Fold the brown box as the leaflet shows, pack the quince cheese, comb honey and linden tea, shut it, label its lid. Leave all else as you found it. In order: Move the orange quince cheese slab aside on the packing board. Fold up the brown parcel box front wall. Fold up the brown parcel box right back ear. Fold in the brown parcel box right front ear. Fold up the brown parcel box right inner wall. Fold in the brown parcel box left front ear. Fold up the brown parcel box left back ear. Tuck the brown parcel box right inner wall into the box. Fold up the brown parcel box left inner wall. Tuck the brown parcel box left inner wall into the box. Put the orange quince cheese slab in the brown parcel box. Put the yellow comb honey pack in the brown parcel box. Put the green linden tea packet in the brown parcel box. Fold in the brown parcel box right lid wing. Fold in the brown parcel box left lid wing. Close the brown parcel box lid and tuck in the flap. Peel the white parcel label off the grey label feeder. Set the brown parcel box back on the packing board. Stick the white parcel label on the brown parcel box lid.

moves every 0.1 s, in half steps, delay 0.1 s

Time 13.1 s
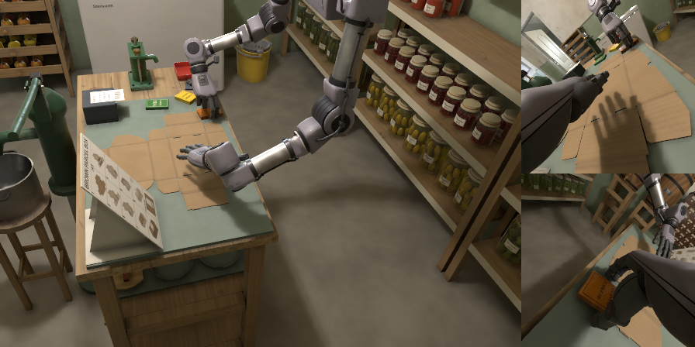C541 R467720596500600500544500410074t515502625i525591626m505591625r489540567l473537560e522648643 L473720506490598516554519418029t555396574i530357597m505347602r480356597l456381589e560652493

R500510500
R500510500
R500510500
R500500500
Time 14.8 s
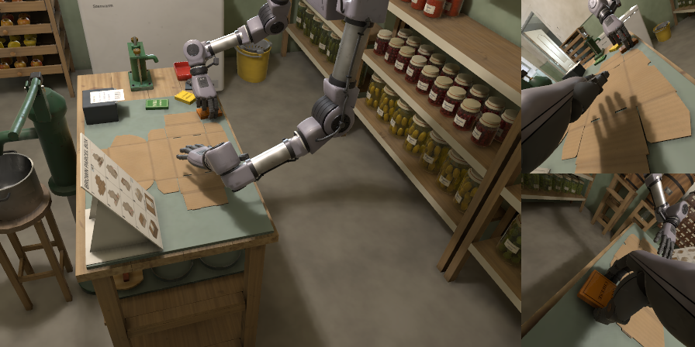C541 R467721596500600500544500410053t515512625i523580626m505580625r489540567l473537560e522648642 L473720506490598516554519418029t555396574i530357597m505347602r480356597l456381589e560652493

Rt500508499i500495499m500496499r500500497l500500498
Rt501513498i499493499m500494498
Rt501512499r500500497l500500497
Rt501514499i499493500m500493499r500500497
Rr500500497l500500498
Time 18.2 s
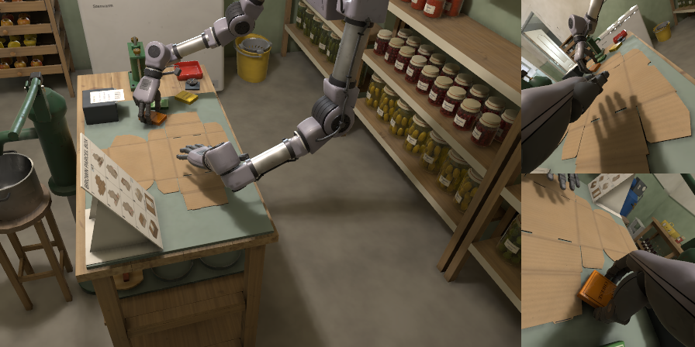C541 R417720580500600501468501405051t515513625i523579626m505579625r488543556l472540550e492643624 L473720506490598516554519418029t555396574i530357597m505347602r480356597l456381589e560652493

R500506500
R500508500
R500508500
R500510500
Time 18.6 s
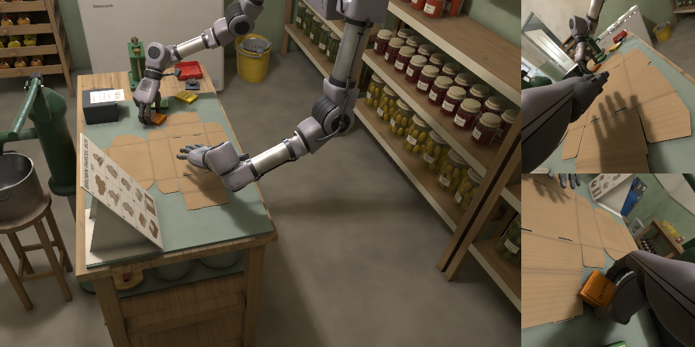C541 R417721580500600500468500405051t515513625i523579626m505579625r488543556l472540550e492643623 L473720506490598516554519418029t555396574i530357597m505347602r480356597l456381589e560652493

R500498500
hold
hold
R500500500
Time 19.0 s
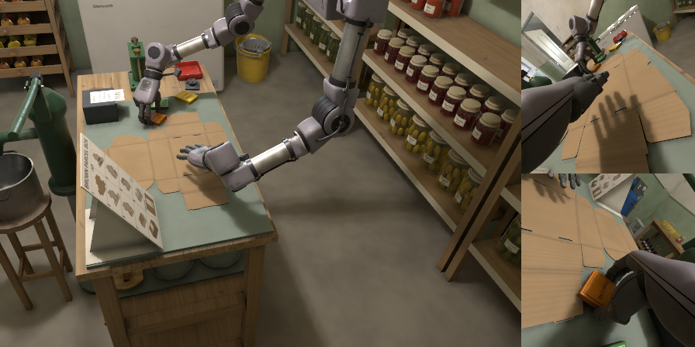C541 R417721580500600501468501405051t515512625i523579626m505579625r488543556l472540550e492643623 L473721506490598516554519418029t555396574i530357597m505347602r480356597l456381589e560652493

hold
hold
R500500500t501507499i500497499m500496499 L499526501
Rt501500500i500499500m500499500 L497550500
Rt500499500i500501500m500501500 L496562501
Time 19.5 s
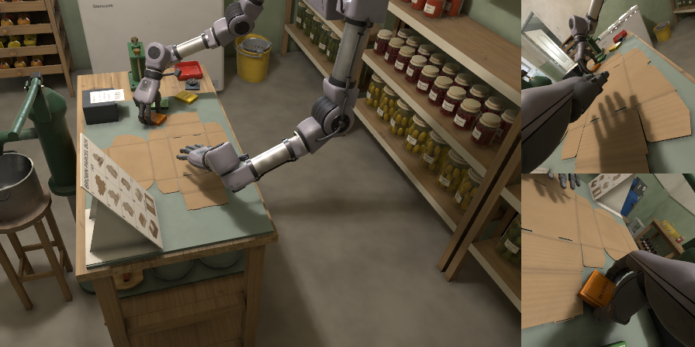C541 R417721580500600500468501405052t515512625i523579626m505579625r488543556l472540550e492643623 L473722506490598516554519418029t555396574i530357597m505347602r480356597l456381589e559652493

R500492500 L496556501
R500456500t499500500i500501500m500501500 L499538501
R504420501t500499500i500502500m500502500 Lm500500499
R523416503500494503500t500496500i501505500m500506500r500499502l500499501 Lm500501501r500499500
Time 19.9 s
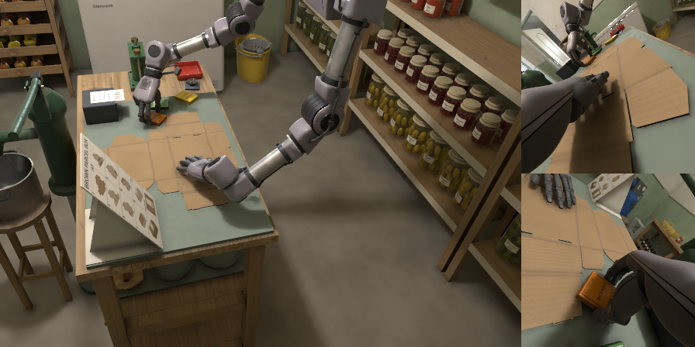C541 R417717580500600500468500405055t515510625i524580626m505580626r488543556l472540550e493644625 L472733506489598517553520418030t555396574i530356597m505345600r480355597l456381589e553651493

R547432502500488506500t500495500i501506500m500507500r500499505l500499504 Lm500502503
R576460504500482508500t500497500r500499505l500499504 Lr500501501
R599480504500478511500r500499506l500499505 Li500501501m500503504
R612490506498476513500r500499505l500499505 Lm500502502
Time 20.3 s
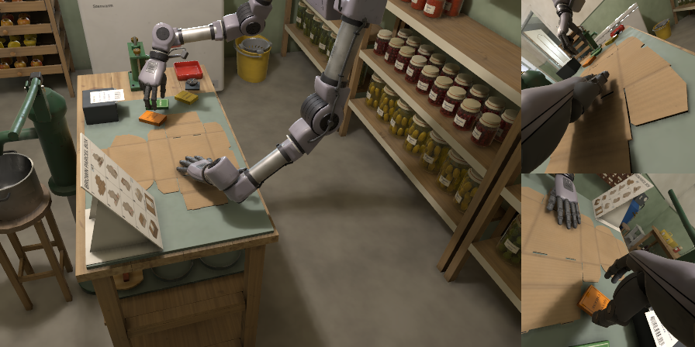C541 R426702580495600501475499403065t515506625i524586626m505587626r488541560l473539554e504646633 L472733506489598517553520418031t555396574i530356596m505344599r480354597l456381589e553651493

R614492506500474514500r500499504
R613492507500474514500l500500502 Li500501501m500502502r500501502
R612492506500474514500l500500501 Lm500504505
R609492506498474513500 Lm500505505
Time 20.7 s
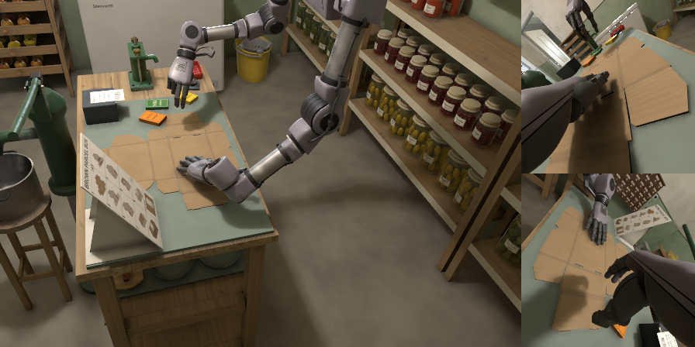C541 R449700582484599499493498400066t515506625i524587626m505587626r489540566l473538559e524648643 L472733506489598517553520418031t555396574i530356596m505344599r480355597l456381589e553651493

R612492506500474514500 Li500501502m500505506r500501501
R609492506500474514500 Lm500505505
R612492506501474513500 Lm500505506
R609492506501476513500 Li500501500
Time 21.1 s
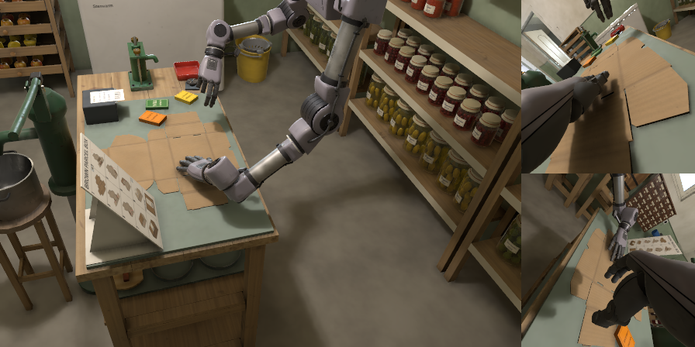C541 R472698583474596495512498401066t515506625i524587626m505587626r489540566l473538559e543644651 L472733506489598517553521418030t555396574i530356597m505345600r480355598l456380589e553651493

R600492505500478511500 Li500501501m500506506
R565494504499484507500 Li500501500
R521498502 Lm500506506
R500500500
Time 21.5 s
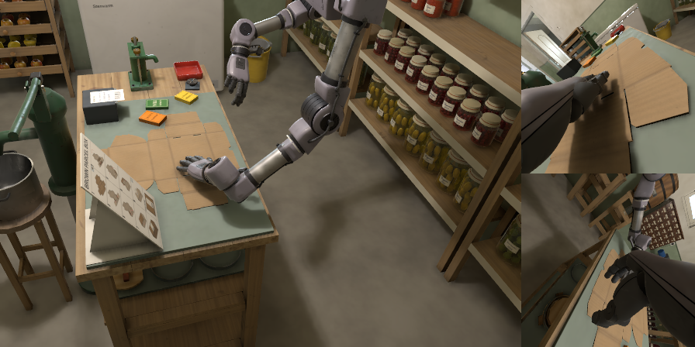C541 R491696584467594491527500404066t515506625i524587626m505587626r489540566l473538559e559636657 L472733506489598517553521418030t555396574i530357597m505346601r480355598l456380589e553651493

Li500501501m500506507
Li500502502m500507507
Rt500498500i500503500m500495498
Rt500493501i501509501m500478490 Lm500507508
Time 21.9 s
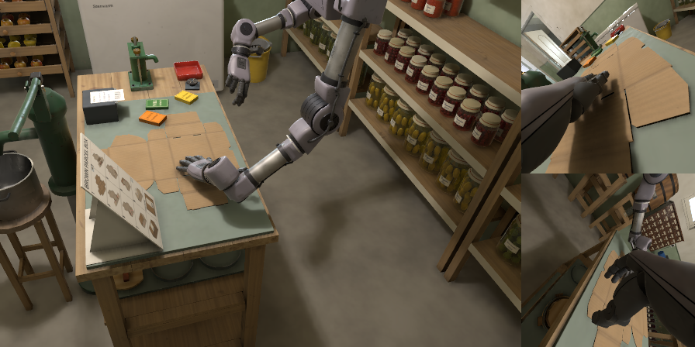C541 R491696584467594490528500404066t515506625i524587626m505587625r489540566l473538559e559636657 L472733506488598517553521418029t555396574i530358597m505346601r480355598l456380588e553651493

Rt500486500i501514500m500464472 Li500502502m500507508
Rt500485498i501513498m500466461
Rm500481463 Li500502502m500507507
hold
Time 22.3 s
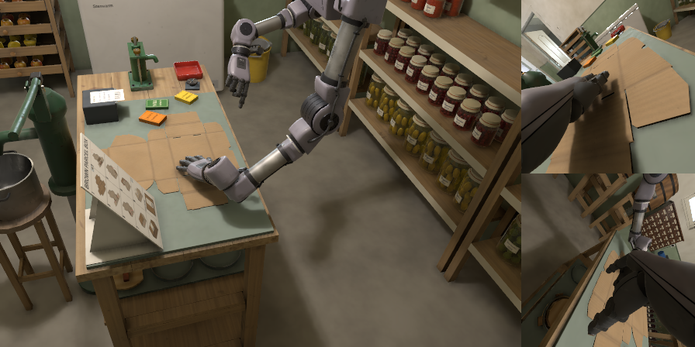C541 R491696584467594490528500404068t515491624i526602625m505547590r489540566l473538559e559636657 L472733506488598517553521418029t555396574i530358598m505346602r480356598l456380588e553651493

Ri500502500
Rm500500497 Li500501502m500506507
Lm500507508
Rm500500499
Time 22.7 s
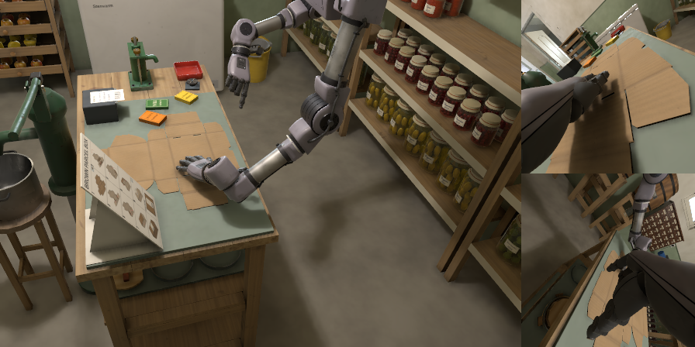C541 R491696584467594490528500404071t515488623i526605624m505544575r489540566l473538559e559636657 L472733506488598517553521418029t555396574i530358598m505346602r480356598l456380588e553651493

Li500499500
L504508499r500500499
L504510499i500499499m500507507
Li500502502
L503510500i500502502
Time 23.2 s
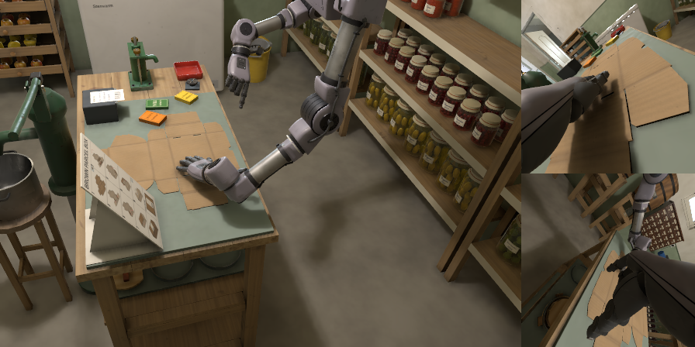C541 R491696584467594490528500404071t515488623i526605625m505544574r489540566l473538559e559636657 L472733506488598518553521418030t555396574i530357597m505346601r480356597l456380588e553651493

Li500501501
L504510499i500499499m500508509
L513510502r500500501
L521510504i500500499m500509510r500501502
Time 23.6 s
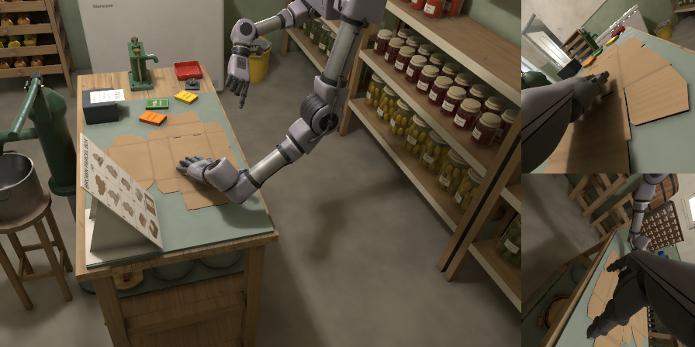C541 R491696584467594490528500404071t515488623i526605625m505544574r489540566l473538559e559636657 L472734506488598518553522418030t555396574i530356596m505345600r480355597l456380588e552651493

L535510510i500500499r500501502
L547512513i500501500m500509510
L549512513i500501502
L549512513i500501501r500501501
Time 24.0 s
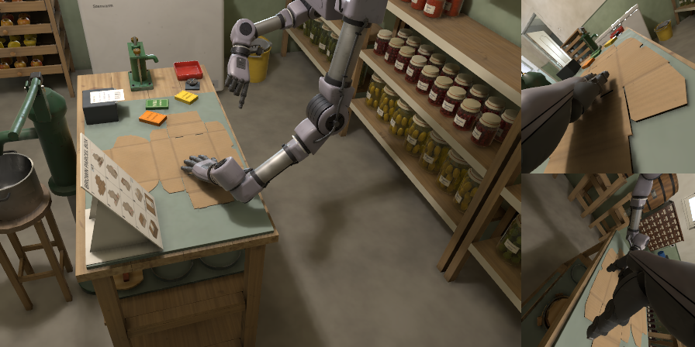C541 R491696584467594490528500404071t515488623i526605625m505544574r489540566l473538559e559636657 L477734508488598518554522419031t555396574i530356595m505344599r480354597l456380588e558652495

L549512513i500502502
L548512515i500502502m500510511
L535512510r500502502
Li500502503m500511511r500502503
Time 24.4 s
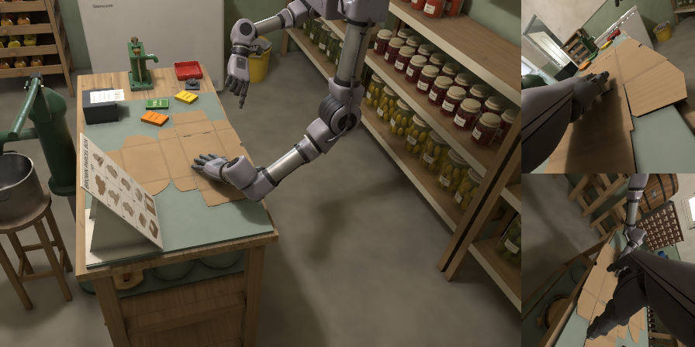C541 R491696584467594490528500404071t515488623i526605625m505544574r489540566l473538559e559636657 L484734510487597518554522419031t555396574i530356595m505344599r480354596l456380588e566653497

Lm500511512r500503503l500498498
Li500503503m500513513
R503500500 Li500503503m500514514r500501501l500499499
L513512499494506494500i500503503r500502503l500499499
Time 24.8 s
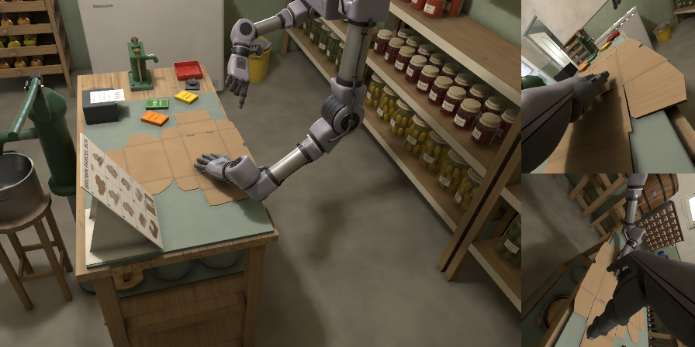C541 R491696584467594490528500404071t515488623i526605625m505544574r489540566l473538559e559636657 L485734511487597519554523419031t555396574i530356596m505345599r480355597l456378586e568653497

L516514499493508496500i500503504m500515514r500503503
L516514499492510494500
L516514499493510493500
L517514497493510493500m500515514
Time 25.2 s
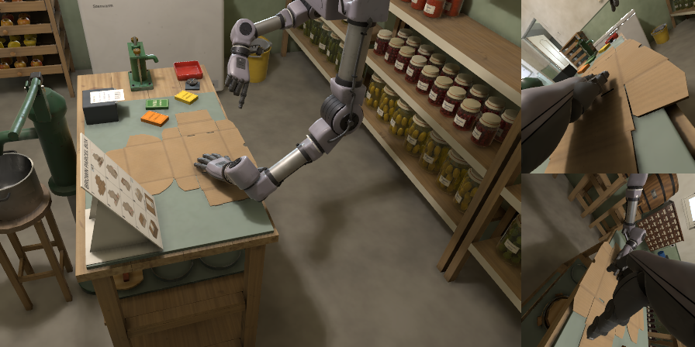C541 R491696584467594490528500404071t515488623i526605625m505544574r489540566l473538559e559636657 L486734511487597519552523418030t555396574i530357597m505346601r480356598l456378585e567653497

L518516499492510494500
hold
hold
Lm500515514r500501502
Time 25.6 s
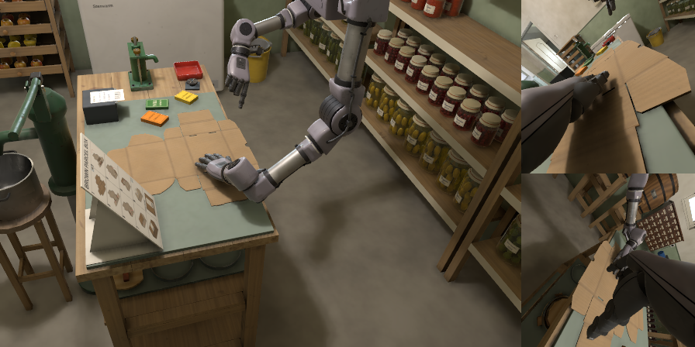C541 R491696584467594490528500404071t515488623i526605625m505544574r489540566l473538559e559636657 L486734511487597520549524416030t555396574i530357597m505346601r480356598l456377585e566653496

hold
R506504500500500503500t500506502i500498501 L514508500
R514522489497500511500t500510501i499495501 L513474504i500502502m500515515
R524542476493498521500t500508501 L508436509490504493500m500515514
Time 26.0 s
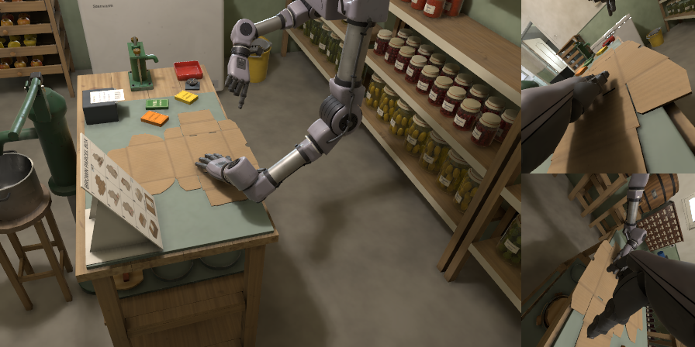C541 R491697584465593490528500404067t515491624i526604625m505544574r489540566l473538559e560636657 L486733511488597520549523416028t555396574i530358598m505348603r480356599l456377585e566653496

R530554468493498527500t500504500i499495500 L494420523486506491500i500499499m500512510r500499499
R524554468493498530500t500504500i499495500 L471418542485508490500i500498498m500494495r500499498
R523554469491498531500t500504500i499495500 L457424559482508490500m500487488r500499498
R524552471493496530500t500504500i499495500 L455430563480508488500m500488488
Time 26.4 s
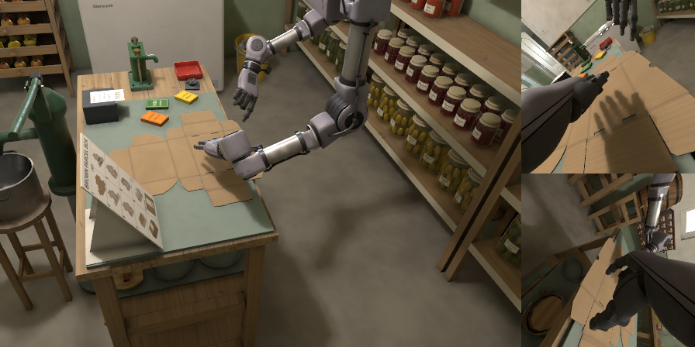C541 R496707577449584484529500404055t515499625i525596626m505544574r489540566l473538559e573637644 L484717517494599511546512412024t555396574i530357598m505356612r480356598l456377585e570653500

R526554469493496530500t500504499i500495500 L458432563479508487500m500493493
R522550471493496527500t500504497i500495499 L460436559480508488500
R516532482496498518500t500505494i500495496 L473458538
Rt500505493i500494493 L490486515497502497500
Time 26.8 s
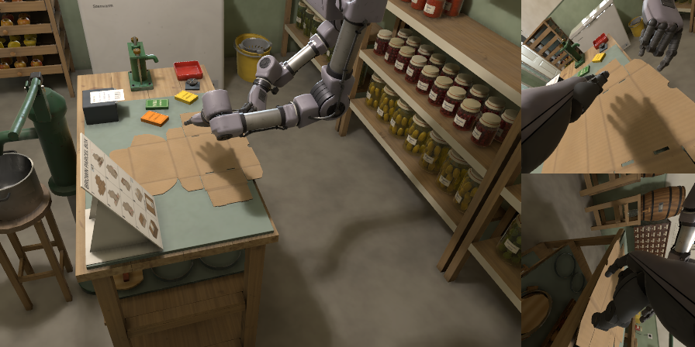C541 R500718571434572478531499405046t515505623i524589625m505544574r489540566l473538559e581636629 L475704529502600497541496409029t555396574i530357597m505346602r480356597l456377585e560653514

R501502499t500504493i500495493 L500500500
Rt500504493i500496493
Rt500505493i500496493
Rt500505494i500495493
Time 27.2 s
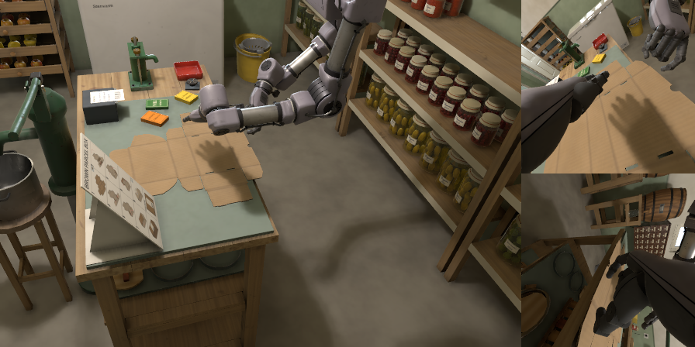C541 R500718570433571478532500405036t515512613i524581615m505544574r489540566l473538559e582636626 L475703529503600496541495409029t555396574i530357597m505346602r480356597l456377585e558653517

Rt500505496i500495495
Rt500505498i500495498 Lt502501500i500501500m500501500
Ri500496500 Lt516514508i499507508m500516513r501505505
Rt500506500i500495500 Lt523541526i498520518m500558523r504538522l503515512
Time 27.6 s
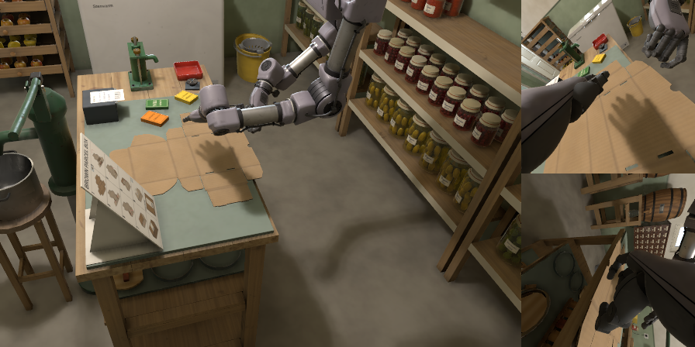C541 R500718570433571478532500405026t515518608i523575610m505544574r489540566l473538559e582636626 L475703529503600496541495409029t557397575i530358598m505348603r480356598l456377585e558653516

Ri500495500 Lt505570542i496529522m500595498r508584511l512555517
Ri500495500 Lt465587542i497527517m500584461r508593468l516579489
Rt500502500i500495500 Lt445574524i498519510m500545452r504559448l512562464
Ri500495500 Lr501517461l505526461
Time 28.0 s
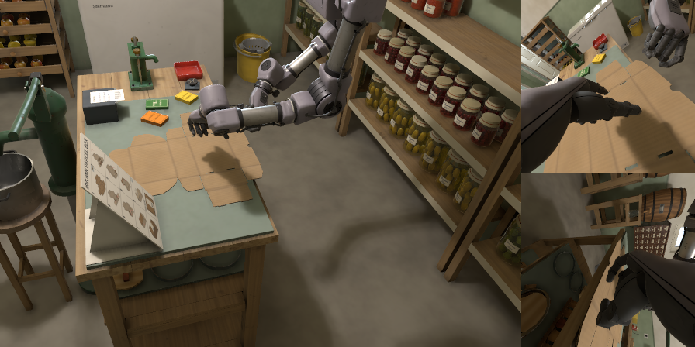C541 R500718570433571478532500405018t516523608i523569610m505544574r489540566l473538559e582636626 L475703529503600496541495409045t553480623i527389622m505451592r489455592l471451591e558653516

Rt500502500i500495500 Lt475522497m500503491r500501486
Rt500503500i500495500 Lt488509497m500501497r500500496l500500493
Rt500503500i500495500 Ll500500497
Rt500503500i500495500
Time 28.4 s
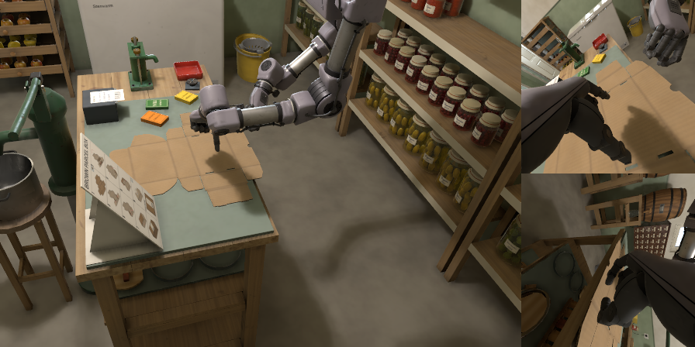C541 R500718570433571478532500405012t516526608i522562610m505544574r489540566l473538559e582636626 L475703529503600496541495409070t517512623i526397625m505457575r489460567l473462561e558653516

Rt500503500i500495500
Rt500504500i500495500 L497518497501498501500
Rt500504500i500495500 L489552491506496506500
Rt500504500i500495500 L489570489507496507500
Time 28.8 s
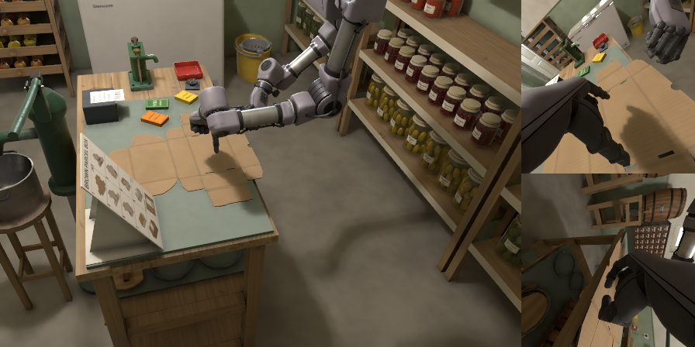C541 R500718570433571478532500405005t516530608i522556610m505544574r489540566l473538559e582636626 L474706529502600497542497409071t516512623i526397625m505457575r489460566l473462560e558653516

Rt500504500i500495500 L493562493
Rt500504500 L497554497501500501500
Rt500505500 L497552500
Rt500505500 L500540500
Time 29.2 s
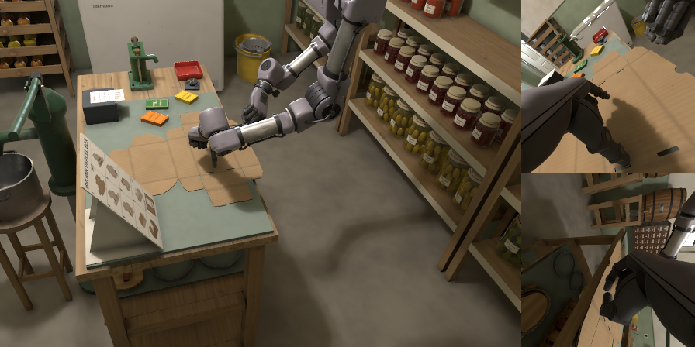C541 R500718570433571478532500405000t516535609i521550610m505544574r489540566l473538559e582636626 L473719528500600500543500410071t516512623i526397625m505457575r489460566l473462560e557653512

Rt500505500 L500518500
Rt500505500 Li500498499
Rt500500499i500499499 L503508500
Rt501502498i500496498m500500498r500500499l500500499 Lt499499501i500497499
Rm500500497r500500497l500500498
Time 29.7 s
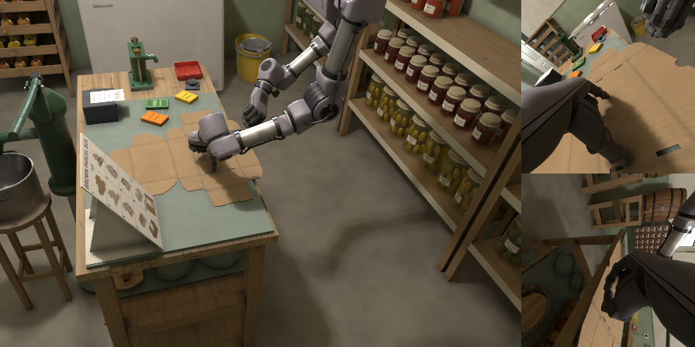C541 R500718570433571478532500405000t515540609i521551610m505544574r489540566l473538559e582636626 L473722528500600501543501410071t516513622i526397625m505457575r489460566l473462560e556653511

Rt500503499m500500497l500500497
Rm500500497r500500497 L501510501t499498500i500497499
Rm500500497r500501498l500501498 L501514501
Rr500501498 L504520501
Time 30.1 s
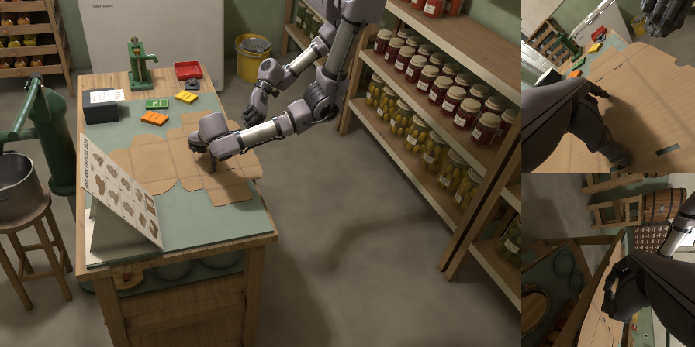C541 R500718570433571478532500405000t515539608i521549610m505544570r489540562l473538556e582636626 L473722528500600501543501410072t516513623i526395625m505457575r489460566l473462560e556653511

L504524501t498498500
L506528503
Lt498496500
L507530501t498495501
Rt501502499i500498499 Lt498494501
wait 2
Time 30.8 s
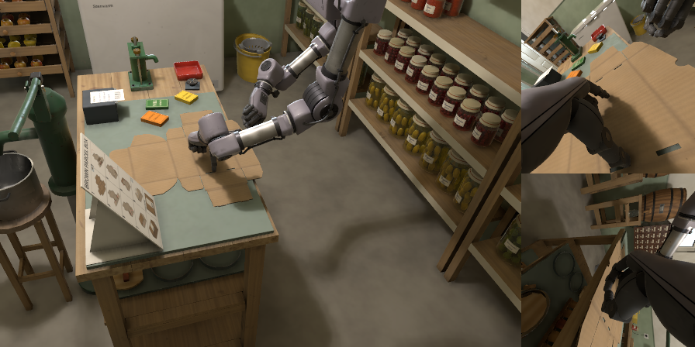C541 R500718570433571478532500405000t515539608i521549610m505544569r488541561l473539555e582636626 L472722527500600500543500410073t516513622i526395624m505457575r489460566l473462560e555653511

Rt500502499 Lt497494501
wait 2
Ri500499499
hold
Lt496495501i500499500
Li500501500
Li500501500
Lt496494501
hold
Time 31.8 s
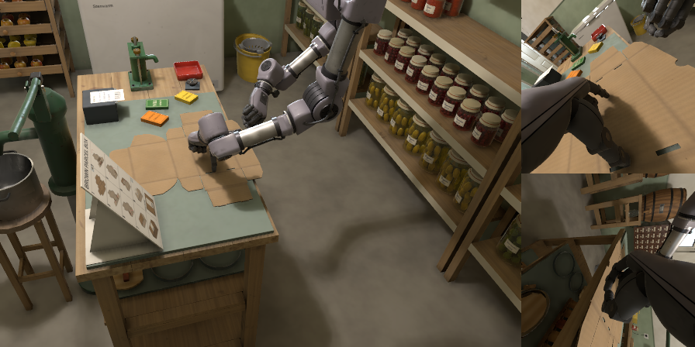C541 R500718570433571478532500405000t515539608i521550610m505544569r488541561l473539555e582636626 L472722527500600500543500410073t516513622i526394624m505457575r489460566l473462560e555653511

hold
hold
Lt496494501
Li500502501
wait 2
Ri500498499 Li500503500
Lt495494501
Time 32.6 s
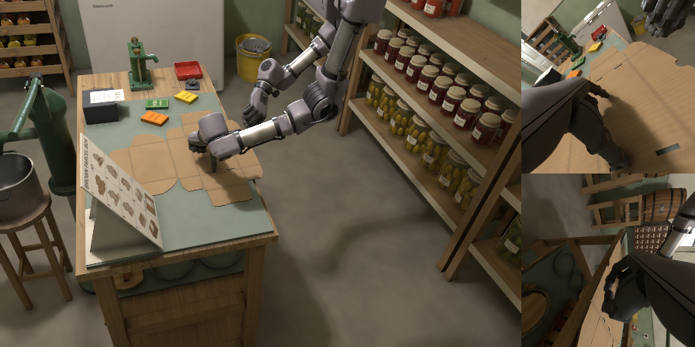C541 R500718570433571478532500405000t515539608i521550610m505544569r488541561l473539555e582636626 L472722527500600500543500410073t516513622i526394624m505457575r489460566l473462560e555653511

Li499504501
Ri500497499 Li499506502
Li499509503
Li499510503
Ri500498498 Li499512503
Li498513503
Li498514503
Ri500499499
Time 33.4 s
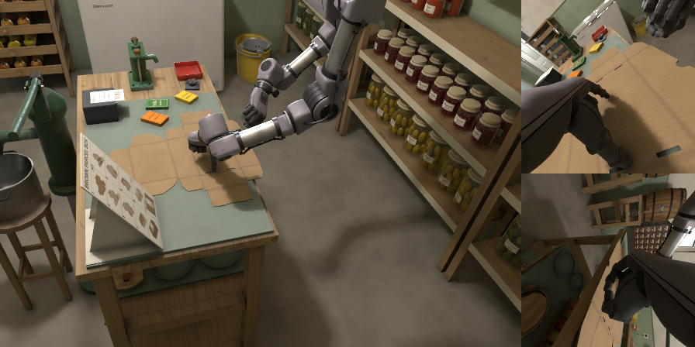C541 R500718570433571478532500405000t515539608i521549609m505544569r488541561l473539555e582636626 L472722528500600501543501410073t515515622i526396624m505457575r489460566l473462560e555653511

hold
hold
Ri500498499
hold
hold
hold
hold
hold
hold
Lt495492501
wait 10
Rt501503499
hold
Rt501502499
hold
hold
R509524497
R514546495500502500500
R510554493
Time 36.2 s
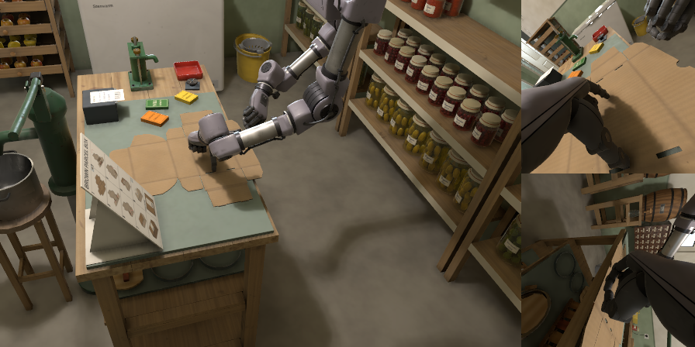C541 R501721570433571478532500405000t515540608i521550609m505544569r488541561l473539555e582637626 L472722528500600501544501410073t514515621i526396625m505457575r489460566l473462560e555653511

R500548497
R482530496
R473508493
R477486494t500501499
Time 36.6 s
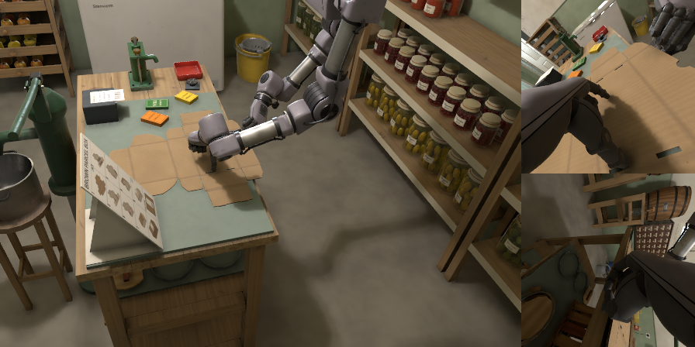C541 R500729568432570478531500405000t515540608i521550609m505544569r488541561l473539555e577640621 L472722528500600501544501410073t514515621i526396625m505457575r489460566l473462560e555653511

R489470497t500502499m500500499 Lt496493501
R482454496t500505498i500495497r500500499l500500499
R472446491m500500497r500501498l500501498
R462442487503500492500t499503498i500497498r500501498
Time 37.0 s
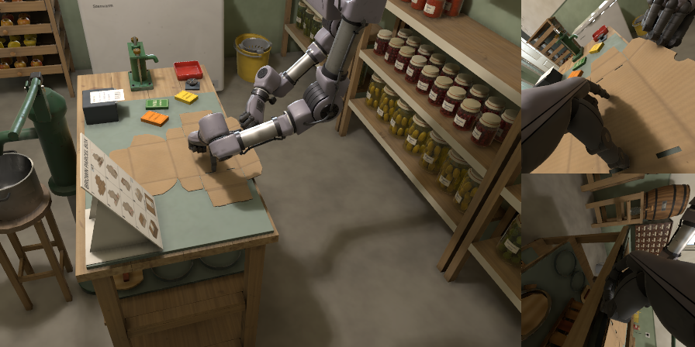C541 R497723567433571478531500405000t517539608i521549609m505544568r488541560l473539555e578640623 L472722528500600501544501410073t514515621i526396625m505457575r489460566l473462560e555653511

R452446482504498482500r500501498l500500498 Lt497493502
R441456479507498473500i500499498m500501499l500500499
R438468479510498470500t499503499i500499499
R444482482509500472500t499502499i500499499 Li499512503
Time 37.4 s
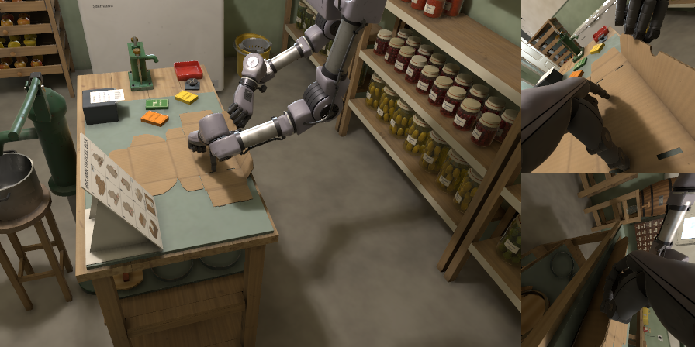C541 R488713564443580481531500405000t517539608i521550609m505544565r488542558l472539553e572642627 L472722528499600502544502410074t514516621i526398625m505457575r489460566l473462560e555653511

R455496485507500476500t499506497i499495497m500499502r500499501l500500501
R461500488507500479500t501515491i499487490r500499502
R461504488507500479500t503522484i499481482m500499500r500500501
R456514487506500477500m500501498r500501499l500500499
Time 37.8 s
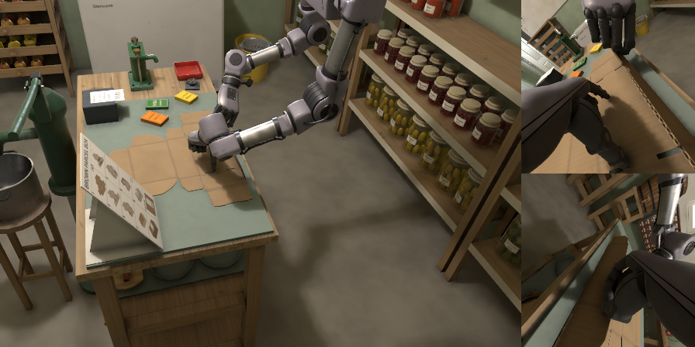C541 R480713561457589486531500405000t516540607i521550608m505544567r488542559l472539553e559648626 L472722528500600502544502410073t514515622i526397625m505457575r489460566l473462560e555653511

R455526485507500476500t503518487i499484485m500500497r500501497l500501498 Lt498493501
R459530487507500479500t502513491i499488489m500500497
R470526490506500483500t501508494i499492493m500500497r500501498l500501498
R480520494503500489500t500504498i500497498m500501497r500501498l500501498 L511530500t497492502
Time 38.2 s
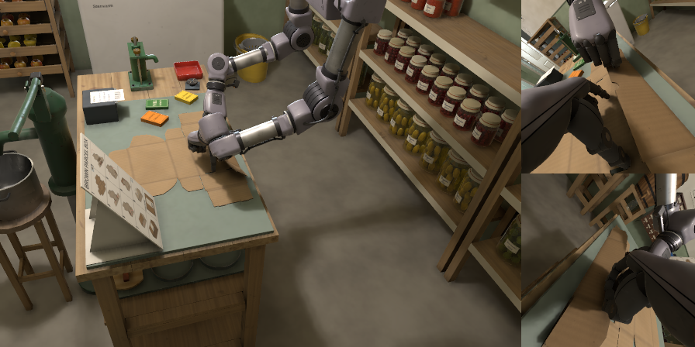C541 R473717559472596491531500405000t516541605i521549606m505544563r488543556l472540551e545652621 L472722528499600501544502410073t515515622i526397625m505457575r489460566l473462560e555653511

R489512497t499499502i500502502m500501497r500501498l500501498
R508492503t498497503i500504503m500501499l500500499
R528474512i500504503m500500503r500499502l500499502
R549470519t500506497i500495497m500499506r500498504l500498504 L513532499t497492502
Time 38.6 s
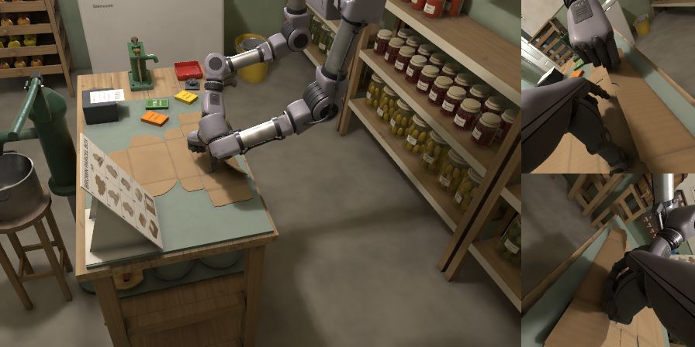C541 R474716558475596492530500405000t516539606i521551608m505545560r488544554l472541550e542653620 L472722528499600502544502410073t515515622i526398625m505457575r489460566l473462560e555653511

R561478525t502516490i499485488
R566494525t504520486i499482484m500500501r500500501l500500501 Lt497492501
R561504522501500499500t503516490i499485488m500500497r500501498l500501498
R542486515506500494500t502510494i499490493
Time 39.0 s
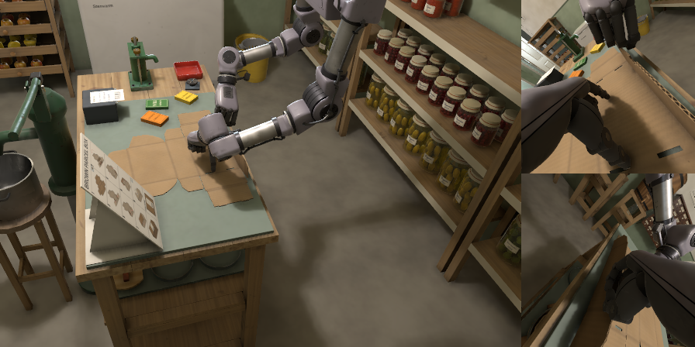C541 R486713563475597492530500405000t514542604i521549606m505544565r488542558l472540553e553650626 L472722528499600502544502410073t515515622i526397625m505457575r489460566l473462560e555653511

R524462507511500489500t502505498i500494497m500500497r500501498l500501498 Lt497492502
R510450504514502486500t501500500i500499499m500501497r500501498l500501498
R510452504514502486500t500495502i500503502r500501498
R506470503t500495502i500504502m500500501r500500501l500499500 Lt496491502
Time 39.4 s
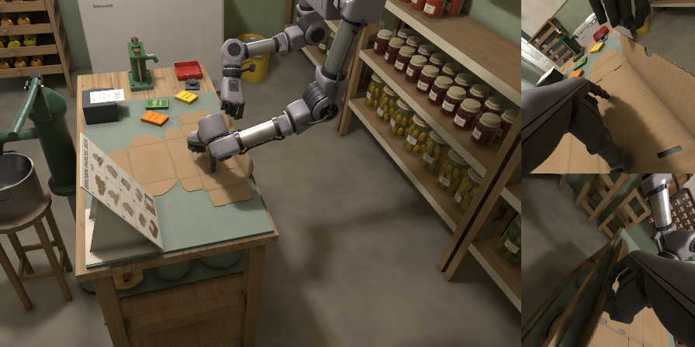C541 R491705565482598500530505405000t514541605i521550607m505545561r488544555l472541550e557649626 L472722528499600502544502410073t515515621i526398625m505457575r489460566l473462560e555653511

R504488501i500502501m500499504r500499503l500498503
Rt501508496i499492495m500499506r500498504l500498504 Lt496492501
Rt500497501i500503501m500499512r501497510l501498509
R501502501t500499502i500503502
